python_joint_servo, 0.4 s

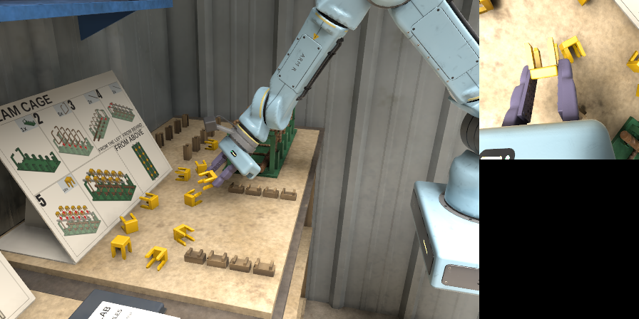R joints -24 39 -20 114 116 33 10, 639 130 100, 62 32 -72, 71 -62 33, 25. Torso joints 545. Base. Camera 376 880 468, 24 -89 -39, -97 -26 0
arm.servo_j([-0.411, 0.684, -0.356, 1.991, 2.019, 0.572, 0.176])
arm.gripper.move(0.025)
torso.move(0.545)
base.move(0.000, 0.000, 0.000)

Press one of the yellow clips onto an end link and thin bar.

arm.servo_j([-0.408, 0.561, -0.520, 2.017, 1.764, 0.558, -0.354])
arm.gripper.move(0.000)
